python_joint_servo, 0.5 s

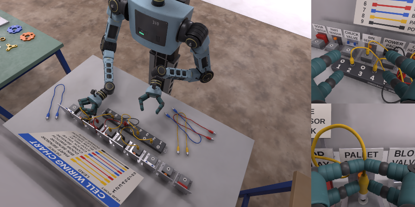R joints 13 18 -46 79 99 46 18, 601 -141 83, 100 -8 0, -8 -100 2, 0, tips 19 -4 107, 19 7 107, -19 13 108, -19 -12 107. L joints -17 25 -35 138 129 74 -28, 428 204 183, 88 31 -35, 33 -94 0, 64, tips 19 40 123, 19 -40 123, -19 -40 124, -19 40 124. Torso joints 769. Base. Camera 807 419 930, -49 -24 -84, -52 85 6
right.servo_j([0.230, 0.308, -0.811, 1.375, 1.723, 0.796, 0.312])
right.gripper.move(0.000)
right.move_thumb(0.019, -0.004, 0.107)
right.move_index(0.019, 0.007, 0.107)
right.move_middle(-0.019, 0.013, 0.108)
right.move_ring(-0.019, -0.012, 0.107)
left.servo_j([-0.303, 0.444, -0.607, 2.415, 2.248, 1.291, -0.483])
left.gripper.move(0.064)
left.move_thumb(0.019, 0.040, 0.123)
left.move_index(0.019, -0.040, 0.123)
left.move_middle(-0.019, -0.040, 0.124)
left.move_ring(-0.019, 0.040, 0.124)
torso.move(0.769)
base.move(0.000, 0.000, 0.000)

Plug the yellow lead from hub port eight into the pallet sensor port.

right.servo_j([0.242, 0.290, -0.828, 1.308, 1.679, 0.805, 0.376])
right.move_thumb(0.019, 0.004, 0.100)
right.move_index(0.019, -0.006, 0.096)
right.move_middle(-0.019, -0.003, 0.096)
right.move_ring(-0.019, 0.003, 0.096)
left.servo_j([-0.300, 0.442, -0.605, 2.412, 2.252, 1.291, -0.485])
left.move_index(0.019, -0.040, 0.124)
left.move_middle(-0.019, -0.040, 0.123)
left.move_ring(-0.019, 0.040, 0.123)
